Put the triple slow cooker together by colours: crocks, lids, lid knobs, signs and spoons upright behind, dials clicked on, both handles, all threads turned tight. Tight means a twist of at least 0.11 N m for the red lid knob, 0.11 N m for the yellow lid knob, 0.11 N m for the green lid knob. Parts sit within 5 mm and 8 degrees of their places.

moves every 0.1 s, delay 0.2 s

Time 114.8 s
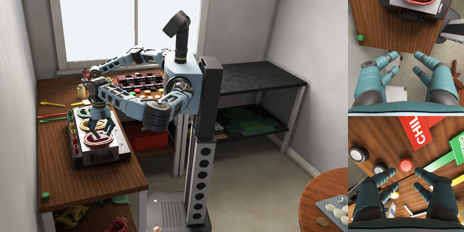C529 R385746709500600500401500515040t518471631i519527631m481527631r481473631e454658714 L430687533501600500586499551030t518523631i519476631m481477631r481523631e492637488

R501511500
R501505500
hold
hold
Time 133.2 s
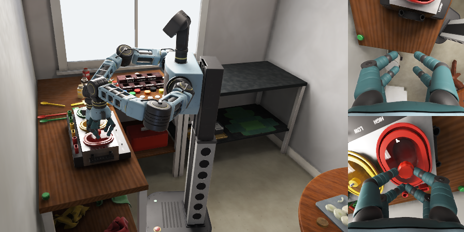C529 R409717581498600500505500400024t519480629i519520630m481503625r481494626e440637648 L431687532501600500586499551030t518523631i519476631m481477631r481523631e492636488

Rt500520492i499468484m500480487r500521487
Rt500500499i500501500m500500499r500501500
Rt500498500i500502500m500502500r500498500
Rt500496500i500504500m500504500r500496500
R501501501t500493501i500506500m500514502r500487502
Rt500490501i500507500m500517504r500485503
Rt500495502i500504501m500517505r500485504
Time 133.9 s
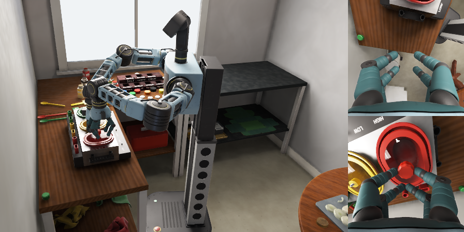C529 R409717581498600500505500400031t519477629i519524630m481507626r481491626e440637648 L430687532501600500586499551030t518523631i519476631m481477631r481523631e492636488

Rt500499501m500512504r500489503
R501498500500493500500m500508502r500493502
R501497498500482500500m500505501
R502496495500465500500r500497500
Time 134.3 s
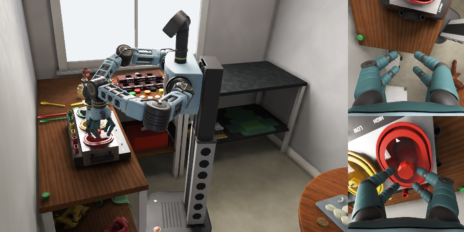C529 R409717581497600500506500400042t519471631i519529631m481524631r481475630e441637648 L431687532501600500586499551030t518523631i519476631m481477631r481523631e492636488

R504497493500447500500r500498500
R506498491500433500500
R508499491500426500500m500501500
R510500493500423500500
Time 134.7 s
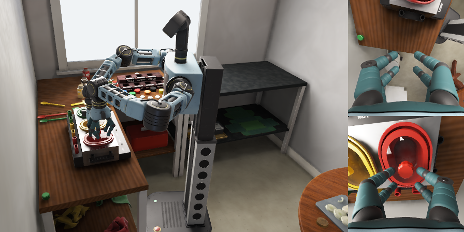C529 R410716579498600499545500411041t519471631i519529631m481528631r481472631e441638647 L430687532501600500586499551030t518523631i519476631m481477631r481523631e492636488

R512500495500422500500
R513500498500422500500
R514499500500421500500
R514499503499421500500
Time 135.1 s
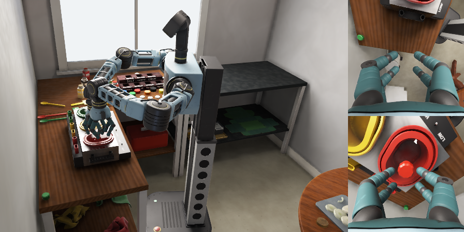C529 R413716577499600498597500475041t519471631i519529631m481528631r481472631e440641647 L430687532501600500586499551030t518523631i519476631m481477631r481523631e492636488

R513499505499422500500
R512500508499422500500
R510500510500422500500
R508500512500422500500
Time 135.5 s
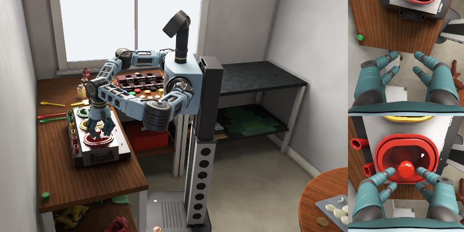C529 R417716578501600498581500558041t519471631i519529631m481528631r481472631e439642650 L430687532501600500586499551030t518523631i519476631m481477631r481523631e492636488

R505499513500422500500
R503499513500422500500
R500499514500422500500
R498499513500421500500
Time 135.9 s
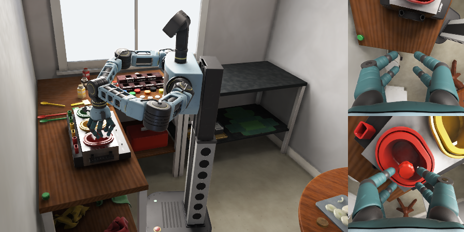C529 R419716581503600499508500600041t519471631i519529631m481528631r481472631e438643654 L430687532501600500586499551030t518523631i519476631m481477631r481523631e492636488

R495500512500421500500
R493500511500422500500
R491500509500422500500e500501502
R491499506500428500500
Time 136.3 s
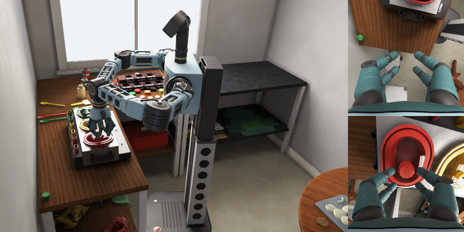C529 R417716585502600502429500570041t519471631i519529631m481528631r481472631e438644656 L430687532501600500586499551030t518523631i519476631m481477631r481523631e492636488

R491499504500440500500
R494499502500457500500
hold
R499499501500489500500
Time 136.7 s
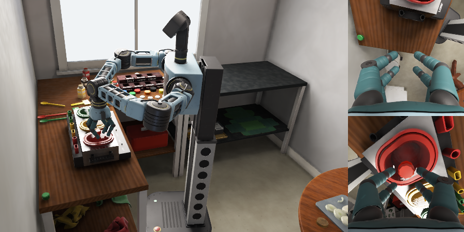C529 R414716586501600503400500508041t519471631i519529631m481528631r481472631e438644656 L430687532501600500586499551030t518523631i519476631m481477631r481523631e492636488

hold
hold
hold
Rt500505500i500494500m500494500r500505500
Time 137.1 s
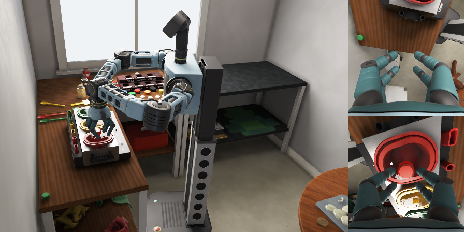C529 R413716586500600503401501486041t519471631i519529631m481528631r481472631e438645656 L430687532501600500586499551030t518523631i519476631m481477631r481523631e492636488

Rt500511500i500488500m500489500r500511500
Rt500504500i500493499m500494499r500506499
Rt500516495i500474490m500475491r500525491
Rt500529485i500458473m500459474r500541475
Rt500537477i500449459m500453461r500547462
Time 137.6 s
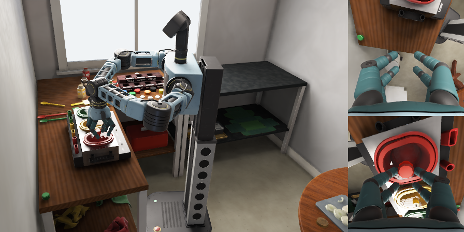C529 R413716586500600503401501486029t519477631i519522631m481521631r481479630e438645656 L430687532501600500586499551030t518523631i519476631m481477631r481523631e492636488

R502499501500502500500i500451460m500467471r500533472
R504500501500512500500t500537478i500449458m500467471r500534471
R506502501500526500500
R509502500500545500500i500449457r500533471
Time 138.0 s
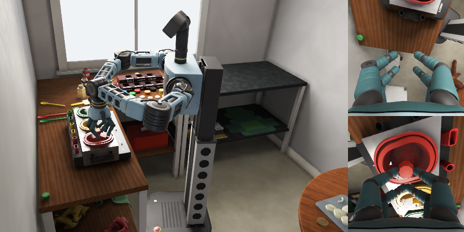C529 R413716586500600503401501487024t519480629i519520630m481504624r481495624e438645656 L430687532501600500586499551030t518523631i519476631m481477631r481523631e492636488

R510501499499561500500
R511501496499571500500
R510501494500576500500
R509501492500578499500
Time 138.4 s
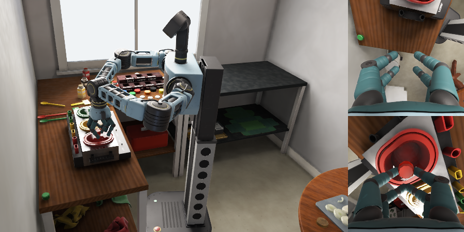C529 R416717586501600502407500536024t519480629i519520630m481505625r481496625e438644656 L431687532501600500586499551030t518523631i519476631m481477631r481523631e492636488

R507501490500578499500
R504501489499578500500e502495490
R502501489499578500500e502495488
R499501489499579500500
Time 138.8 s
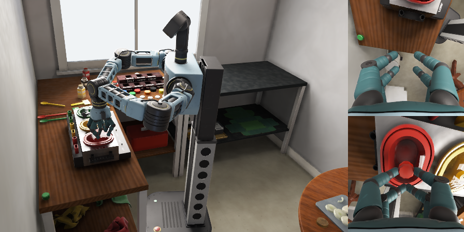C529 R418717583502600501457500590024t519480629i519520630m481505625r481496625e438644655 L431687532501600500586499551030t518523631i519476631m481477631r481523631e492636488

R496501490500579500500
R493501491499579500500
R492501492499578500500
R490501495499578500500
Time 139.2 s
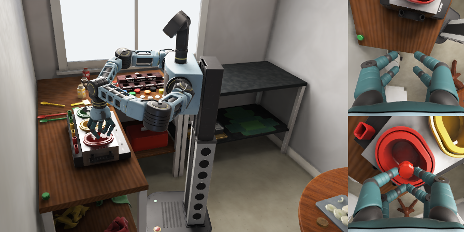C529 R418717579502600499541500591024t519480629i519520630m481505625r481496625e439642651 L431687532501600500586499551030t518523631i519476631m481477631r481523631e492636488

R489501497499578500500
R489502500499578500500
R489502503500579501500
R489502506500579501500
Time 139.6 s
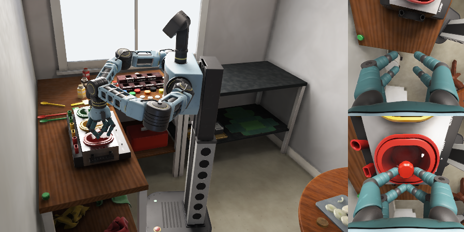C529 R415717577500600498598500517024t519480629i519520630m481505625r481496625e440641648 L430687532501600500586499551030t518523631i519476631m481477631r481523631e492636488

R491502508500578501500
R492502510500578501500
R494502511500576500500
R496502511500567500500
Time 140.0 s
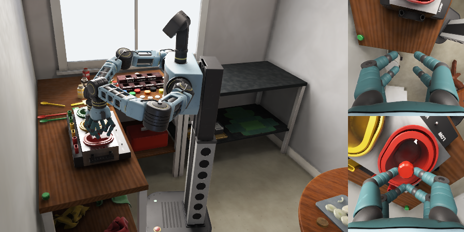C529 R411717578498600499577501436024t519480629i519520630m481505625r481496625e440640647 L430687532501600500586499551030t518523631i519476631m481477631r481523631e492636488

R499501510500553501500
R500501507500533501500
R501502504500517501500
hold
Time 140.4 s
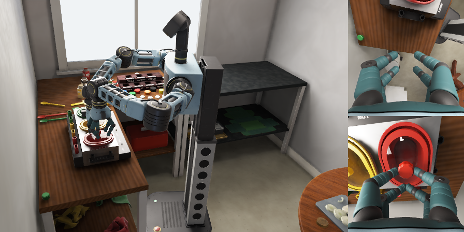C529 R409717581498600500516500401024t519480629i519520630m481505625r481496625e440638648 L431687532501600500586499551030t518523631i519476631m481477631r481523631e492636488

hold
hold
hold
Rt500520492i500468484m500480488r500519488
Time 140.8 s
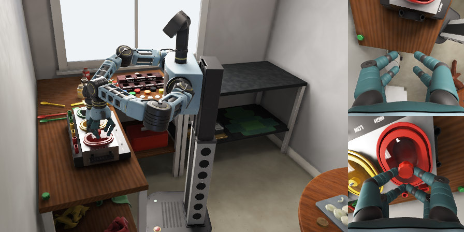C529 R409717581498600500506500400024t519480629i519520630m481505625r481496625e440638648 L431687532501600500586499551030t518523631i519476631m481477631r481523631e492636488

Rt500501500i500501500m500499500r500499500
Rt500498500i500502500m500502500r500498500
Rt500496500i500504500m500504500r500496500
Rt500493500i500506500m500513502r500487502
Rt500491501i500507500m500516504r500484504
Rt500495501i500504500m500516504r500484504
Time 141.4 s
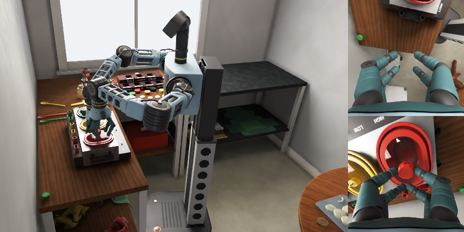C529 R409717581498600500507500400033t519476630i519525631m481510626r481491626e440638648 L430687532501600500586499551030t518523631i519476631m481477631r481523631e492636488

Rt500499501m500512503r500488503
R501498500500494500500m500508502r500492502
R501496498500482500500
R502496495500465500500r500497501
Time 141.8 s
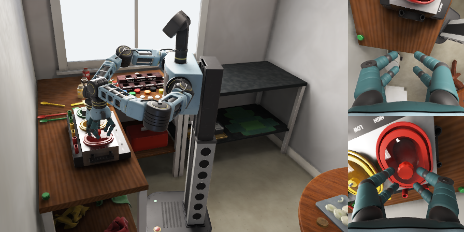C529 R409717581497600500508501400041t519471631i519529631m481526630r481475630e440638648 L431687532501600500586499551030t518523631i519476631m481477631r481523631e492636488

R504497493500446500500
R507499492500433500500
R509499491500426500500
R510499493500423500500
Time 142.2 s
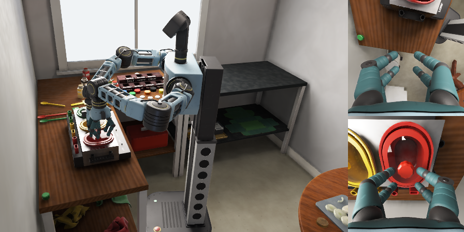C529 R410717579498600499546501411041t519472631i519529631m481528631r481472631e440639647 L430687532501600500586499551030t518523631i519476631m481477631r481523631e492636488

R512499495500422500500
R513500498500422500500
R514499500499422500500e498503503
R514500503499422500500e498501505
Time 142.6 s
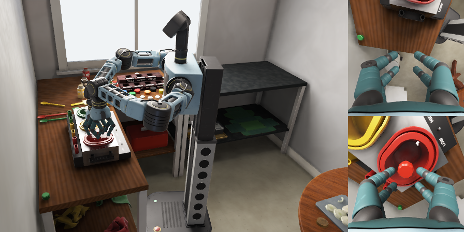C529 R413716577499600498599500487041t519472631i519529631m481528631r481472631e440642648 L430687532501600500586499551030t518523631i519476631m481477631r481523631e492636488

R513499505500422500500
R511500508500422500500
R510499510500422500500
R508500512500422500500
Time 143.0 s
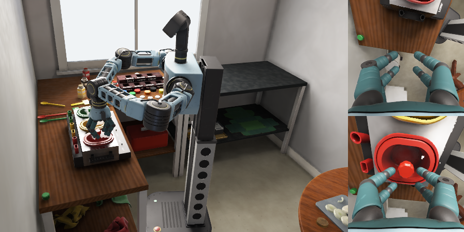C529 R417716578501600498581500559041t519472631i519529631m481528631r481472631e440641649 L430687532501600500586499551030t518523631i519476631m481477631r481523631e492636488

R506499513500422500500
R503499513500422500500
R500499514500422500500
R497500513500422500500
